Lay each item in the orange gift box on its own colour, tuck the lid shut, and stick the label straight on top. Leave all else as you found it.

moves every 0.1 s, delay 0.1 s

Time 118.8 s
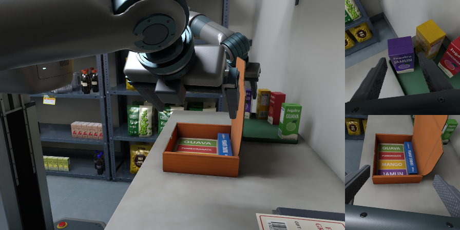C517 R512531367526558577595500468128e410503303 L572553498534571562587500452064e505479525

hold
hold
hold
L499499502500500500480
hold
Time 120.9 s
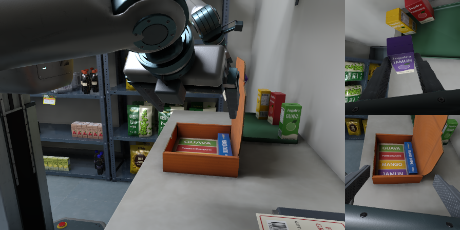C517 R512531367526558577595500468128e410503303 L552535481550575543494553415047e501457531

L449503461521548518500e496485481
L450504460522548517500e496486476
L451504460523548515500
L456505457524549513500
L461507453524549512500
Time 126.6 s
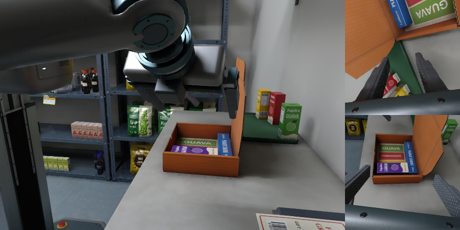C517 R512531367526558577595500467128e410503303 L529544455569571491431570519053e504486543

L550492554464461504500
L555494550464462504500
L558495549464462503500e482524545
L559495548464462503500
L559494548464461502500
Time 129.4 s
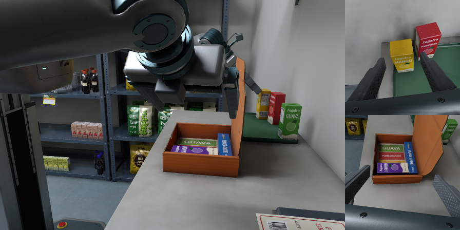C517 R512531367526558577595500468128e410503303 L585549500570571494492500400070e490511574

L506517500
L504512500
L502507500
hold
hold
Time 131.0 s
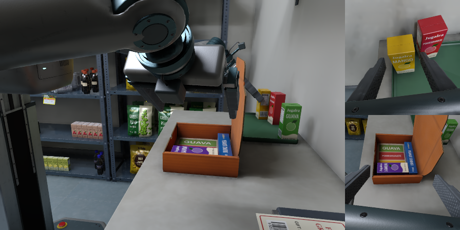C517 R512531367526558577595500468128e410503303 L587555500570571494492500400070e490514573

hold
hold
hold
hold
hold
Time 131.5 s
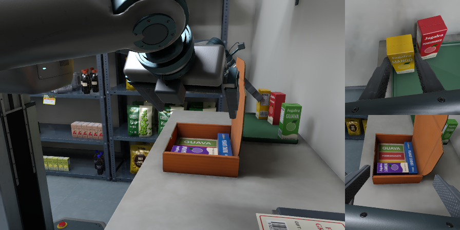C517 R512531367526558577595500468128e410503303 L587555500571570494492500400047e490514573

hold
L500499501
L500496501
L499491501501501500500
L494483499502503500500
L487476497505506499500
L473474492512513498500
L459477487520520498500e501478507
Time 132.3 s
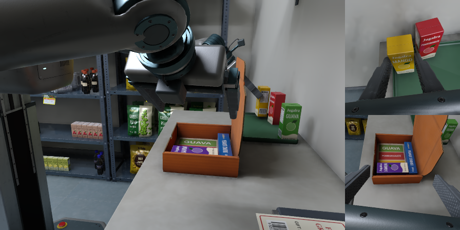C517 R512531368526558577595500468128e410503303 L585549499571571494487504401047e490510574

L444482481527528497500e501475507
L435487478532533497500
L428490476535536497500
L427491476536537496500
L426491476537538496500
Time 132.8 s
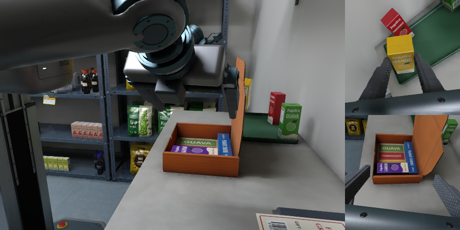C517 R512531367526558577595500468128e410503303 L559543490571570493448545428047e491500576

L427492475537538496500e512472483
L429492473537538497500e516468473
L433494469536537496500e520469461
Re503500501 L443498461536537496500e522471447
L454502452536538496500e523472434
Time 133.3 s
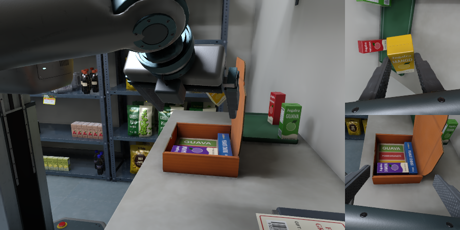C517 R512530368526558577595500468128e410503303 L528540477571570492430571499047e498487563

L467507441537538496500e522473421
L476511433537537495500e518474413
L482513428536537495500e511477410
L484513426536537495500e503477409
L485512426535537495500e496476413
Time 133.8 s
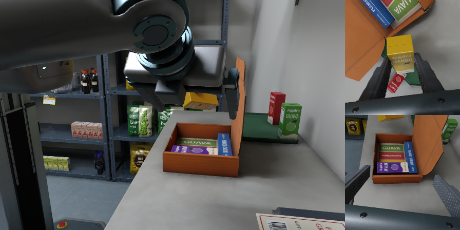C517 R512531367526558577595500468128e410503303 L516544449570571491456553572047e505476525

L485513428535537495500
L486511434532535495500
L487510442528531496500
L490507457520523496500
L493504472513515497500
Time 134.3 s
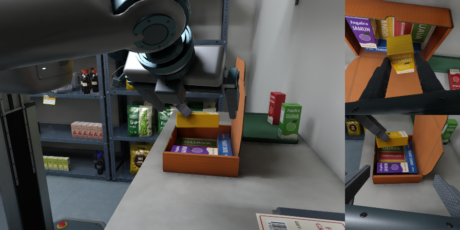C517 R512531367526558577595500468128e410503303 L511550419570571490505509599047e499468493

L497501487507508498500
L498499495
hold
hold
hold
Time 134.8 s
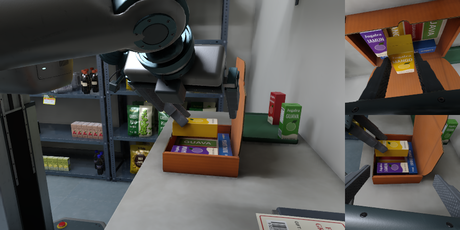C517 R512531368526558577595500468128e410503303 L510551413570570489515500599047e497467489

L499503501499500500500
L499508502500500502500
L500517502500500504500
L501523501501500507500
L501525500501500509500
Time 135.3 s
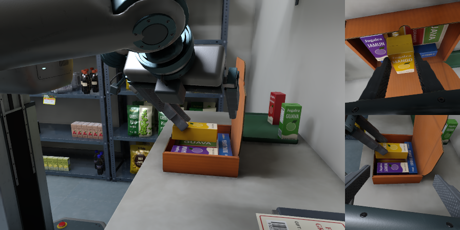C517 R512531367526558577595500467128e410503303 L510555413568573489515500599047e498469489

L501521499501500509500
L501513496501500507500
L501505494
L501501492500500502500
L501499492500500502500
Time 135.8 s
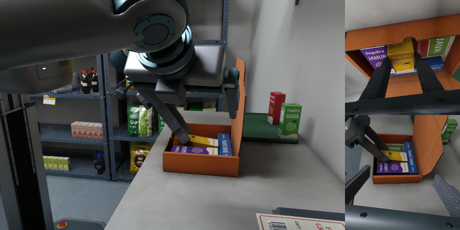C517 R512531367526558577595500468128e410503303 L511563411559580491515500599047e499475490

L501500495
L501500497
hold
hold
hold
L500499500500500500506
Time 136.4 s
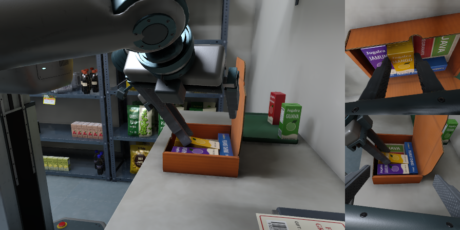C517 R512531367526558577595500468128e410503303 L511563409558581491515500599047e499475489

hold
hold
hold
L499497502
L499493502
L499486503499499500500
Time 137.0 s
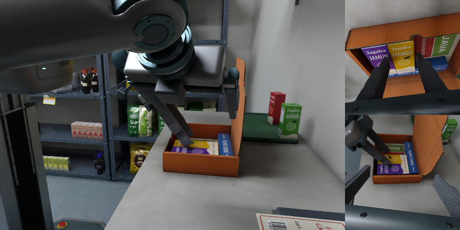C517 R512531367526558577595500468128e410503303 L512563409558581491515500599053e499475489

L500479505498497500500
L503474514494491501500
L507472525488483501500
L512474539481474501500
L516478552476465501500
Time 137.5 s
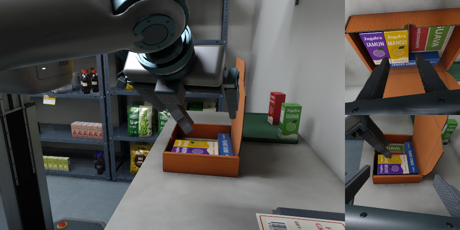C517 R511531367526558577595500468128e410503303 L513554415558581492501510600053e501470499

L519482560472460501500
L520483563470457501500
L521484563468456501500
L521484563468456501500
L525485560468456501500
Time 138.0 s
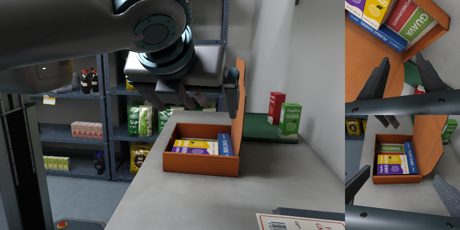C517 R512531367526558577595500468128e410503303 L522546441562579493445549568053e505477528

L531487554468456500500
L540491546467457500500
L550493538467457499500
Re503500501 L557496532466458499500e493527533
L561496529466458498500e493527526
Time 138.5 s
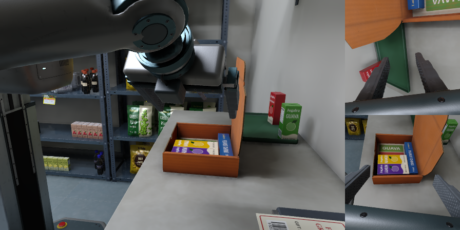C517 R512531367526558577595500467128e410503303 L539541462564576496424564491053e502488550

Re504502501 L562497528465458498500e493527519
L562497527465459498500e494528515
L562497527465459497500e495527510
L563496527464460497500
L560496525466462496500
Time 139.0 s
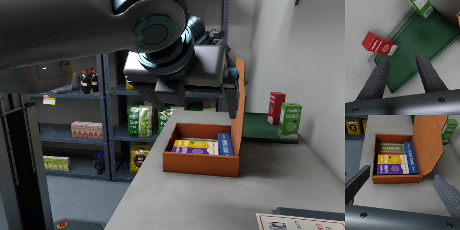C517 R512531367526558577595500467128e410503303 L567540474568574499456540420053e499499557

L554497523468465497500
L543497518474472497500
L531497512481480497500
L518498506489488498500
L508498503
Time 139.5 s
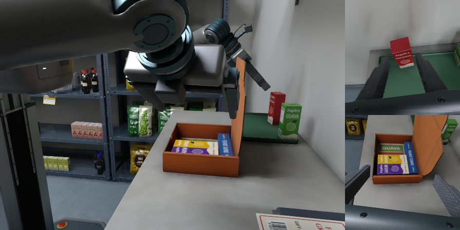C517 R512531367526558577595500468128e410503303 L588540483570571501499502400053e499506555

hold
hold
hold
L500503501500500499517
L502508500
L504516500500500500500
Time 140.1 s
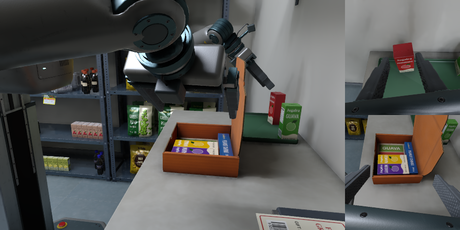C517 R512531367526558577595500468128e410503303 L589540483571571501502500400070e499507555

L507521500
L508525500
L507525501
L506521501
L506516501
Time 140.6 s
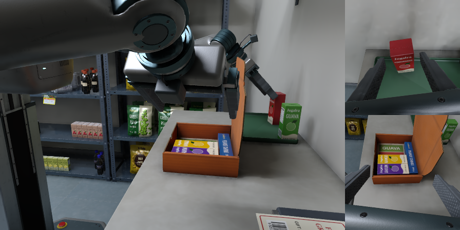C517 R512531367526558577595500468128e410503303 L592550483570571501502500400070e498512553

L504511501
L502507501
hold
L500500501
hold
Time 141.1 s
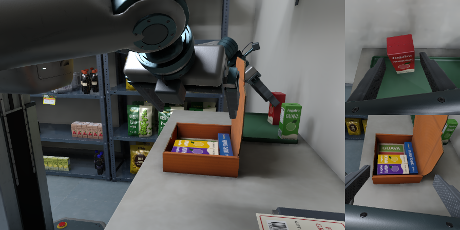C517 R512531367526558577595500468128e410503303 L594555483571571501502500400070e498514552

hold
L499499501500500500474
hold
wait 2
L499497502
L499493502
